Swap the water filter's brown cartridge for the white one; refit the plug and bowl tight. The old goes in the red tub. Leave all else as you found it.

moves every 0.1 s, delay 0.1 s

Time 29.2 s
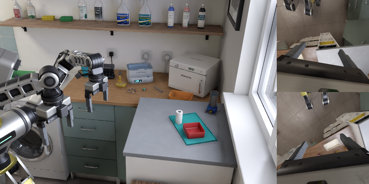C528 R430649448500600500550500587110e363616430 L454667528500600500550500587110e411632583

hold
R500498500 L500498500
R500493500e500492500 L500492500e500492500
R500485500e500484500 L500485500e500484500
R500478500e500479500 L500479500e500479500
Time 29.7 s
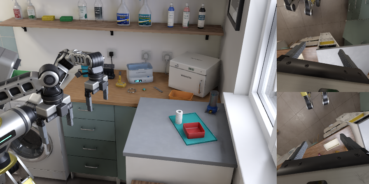C528 R430645448500600500550500587110e363613430 L454663528500600500550500587110e411628583

R500474500e502480501 L500474500e499477499
R500474500e502480502 L500474500e499477498
R500478500e501480501 L500477500e500479499
R500480500e500480500 L500480500e500480500
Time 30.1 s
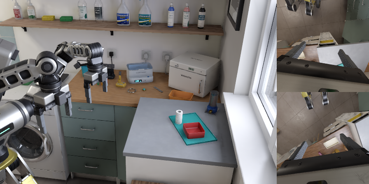C528 R430636448500600500550500587110e364606431 L454654528500600500550500587110e410621582

R500480500e500480500 L500481500e500480500
R500480500e500480500 L500481500e500480500
R500482500e499479499 L500481500e500480501
R500481500e499479499 L500481500e500480501
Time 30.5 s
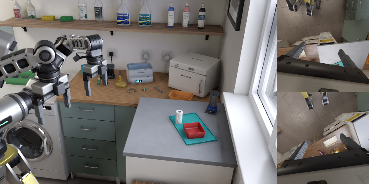C528 R430627448500600500550500587110e364598431 L454645528500600500550500587110e410612582

R500479500e500479500 L500480500e500480500
R500481500e500479499 L500481500e501480501
R500488500e498479498 L500487500e501484502
hold
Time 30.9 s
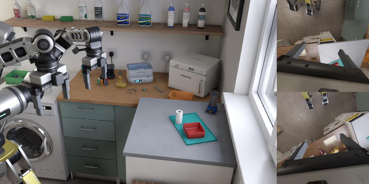C528 R430619448500600500550500587110e364589431 L454637528500600500550500587110e410604582

hold
hold
hold
R500499500
hold
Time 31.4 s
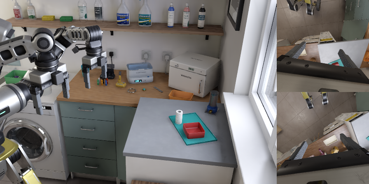C528 R430619448500600500550500587110e363586430 L454637528500600500549500587110e411602583

B500500504
B500500512
B500500520
L500500501 B500500528
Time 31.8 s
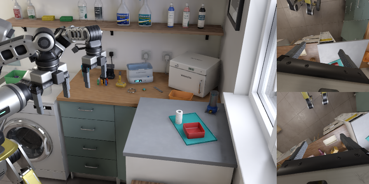C528 R430619449500600500548500588110e364586431 L453637530500600500548500588110e409602584

R500500501 B500500535
B500500542
B500500549
B500500556
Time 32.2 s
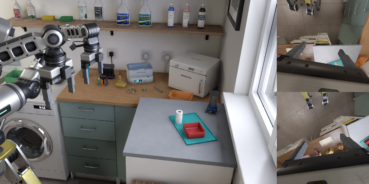C528 R435619461500600500538500593110e372586435 L448637543500600500538500593110e396602593

L499500501 B500500562
B500500567
B500500571
B500500575
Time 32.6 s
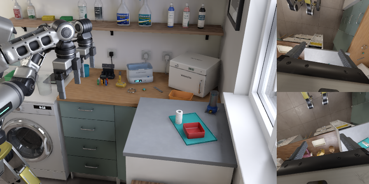C528 R439619476500600500522500597110e380586440 L438637560500600500522500597110e381602600

R500500501 L500499500 B500500579
B500500582
B500500584
B500500585
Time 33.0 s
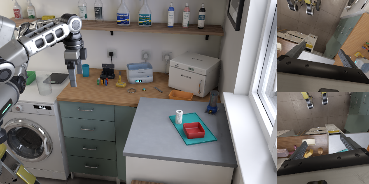C528 R440619500500600500499500600110e391586451 L420637581500600500499500600110e355602607

B500500585
B500500585
B500500584
B500500582
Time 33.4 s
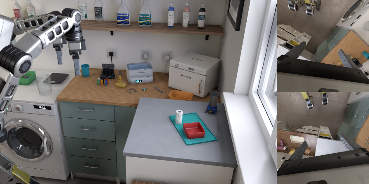C528 R434619525500600500474500597110e400586466 L395637599500600500474500597110e326602607

B500500580
L500500500 B500500577
B500500573
B500500568
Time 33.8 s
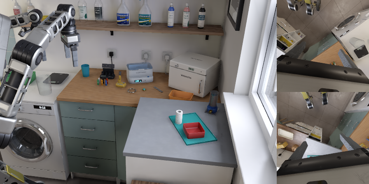C528 R424619547500600500452500588110e404586481 L368637609500600500452500588110e299602601

B500500562
B500500556
B500500551
R501500499 B500500544
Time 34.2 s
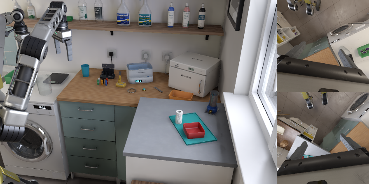C528 R412619562500600500436500577110e405586493 L346637612500600500436500577110e279602591

L501500500 B500500537
B500500529
B500500522
B500500514
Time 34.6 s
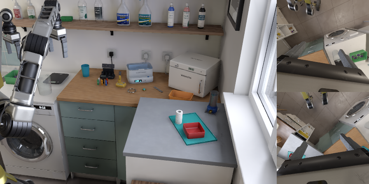C528 R404619569500600500428500569110e405586501 L332637612500600500428500569110e269602584

R501500500 L501500500
hold
hold
hold
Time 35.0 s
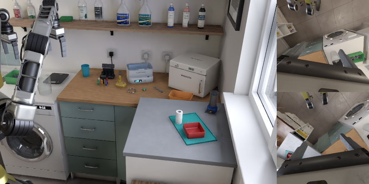C528 R402619571500600500426500568110e405586502 L329637612500600500426500568110e267602582

hold
B502500500
B508500500
B517500500
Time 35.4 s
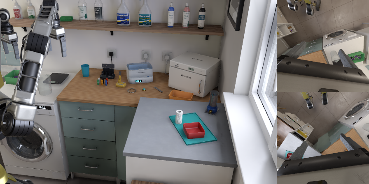C528 R403619571500600500426500568110e405586502 L330637612500600500426500568110e267602582

B527500500
B536500500
B544500500
B551500500
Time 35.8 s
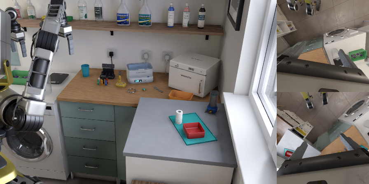C528 R411619580500600500426500568110e412586510 L338637621500600500426500568110e274602590

B558500500
B563500500
B567500500
B569500500
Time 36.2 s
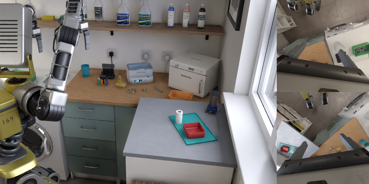C528 R428619599500600500426500568110e428586528 L355637640500600500426500568110e290602608

B571500500
B571500500
B569500500
B566500500
